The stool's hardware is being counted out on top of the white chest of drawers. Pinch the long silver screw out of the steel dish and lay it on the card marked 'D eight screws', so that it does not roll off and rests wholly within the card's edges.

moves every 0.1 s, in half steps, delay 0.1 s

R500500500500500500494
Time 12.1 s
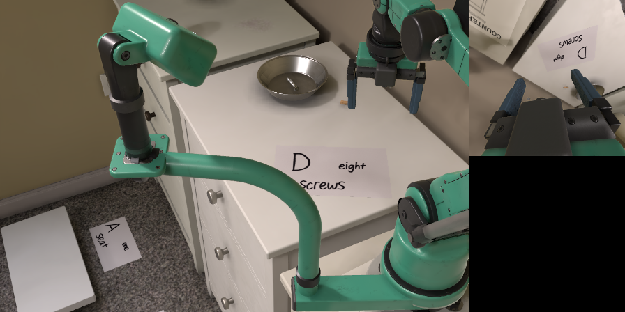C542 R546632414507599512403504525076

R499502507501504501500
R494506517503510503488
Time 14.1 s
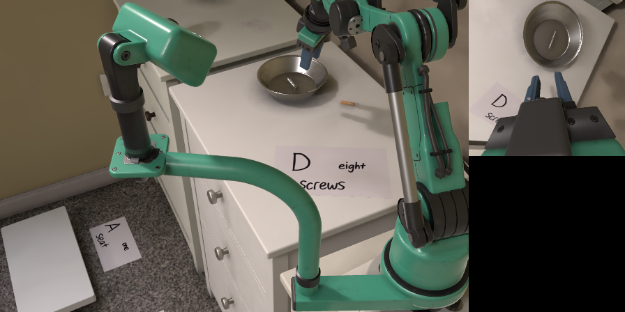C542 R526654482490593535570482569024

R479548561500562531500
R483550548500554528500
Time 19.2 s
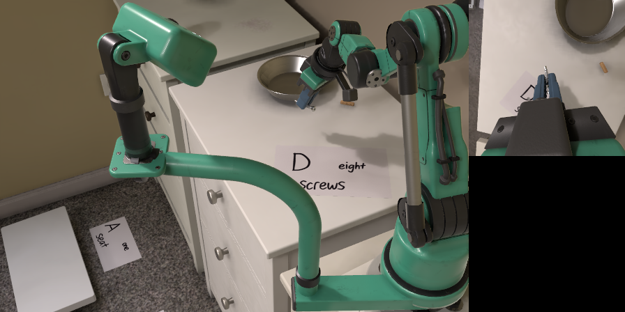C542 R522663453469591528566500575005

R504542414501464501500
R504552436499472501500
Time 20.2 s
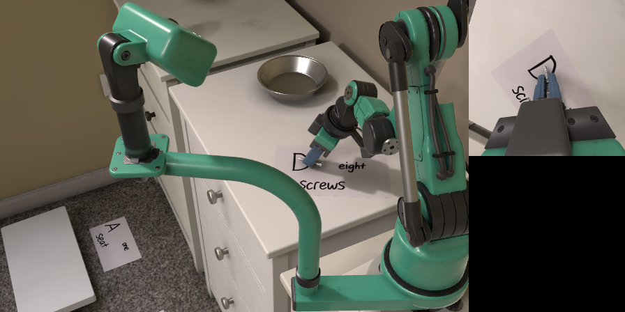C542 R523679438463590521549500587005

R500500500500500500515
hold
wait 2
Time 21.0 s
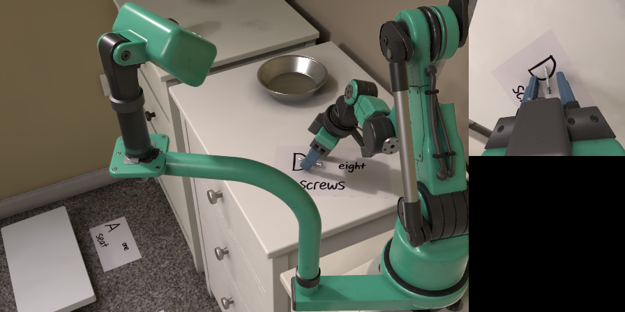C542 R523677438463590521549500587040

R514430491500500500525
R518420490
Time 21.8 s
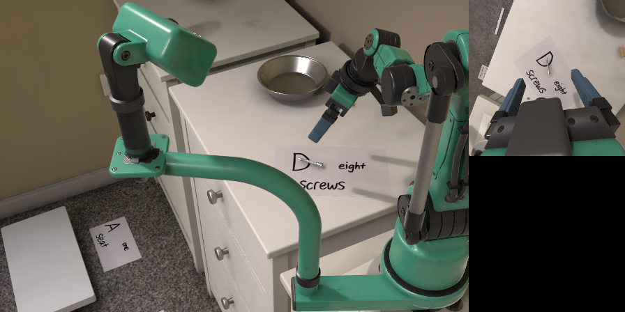C542 R528655435463590521549500587076

hold
hold
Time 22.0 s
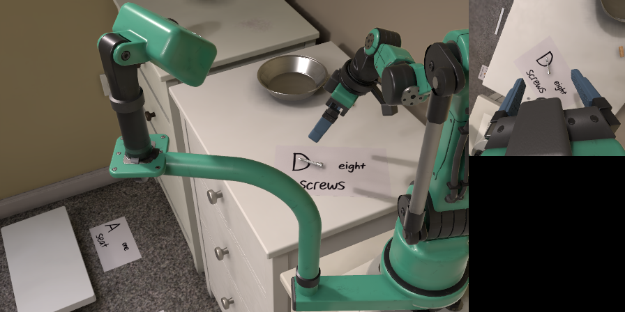C542 R528655435463590521549500587076

hold
hold
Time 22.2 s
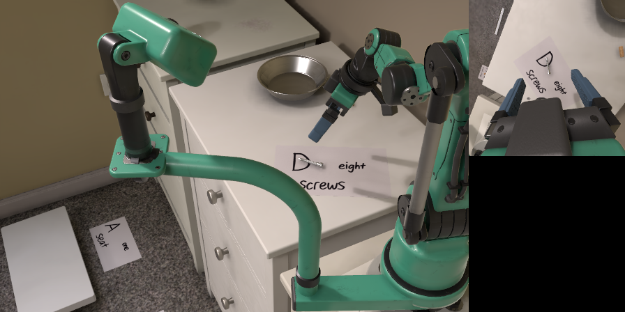C542 R528655435463590521549500587076

hold
hold
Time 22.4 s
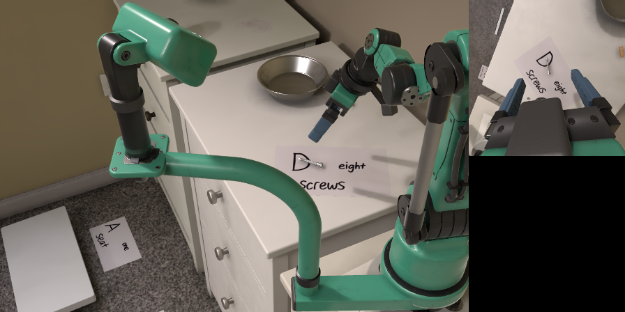C542 R528655435463590521549500587076

hold
hold
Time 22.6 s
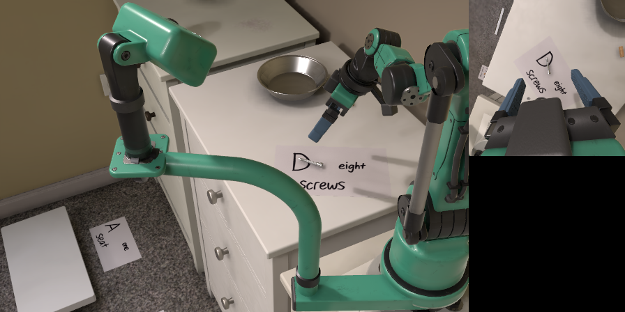C542 R528655435463590521549500587076

done
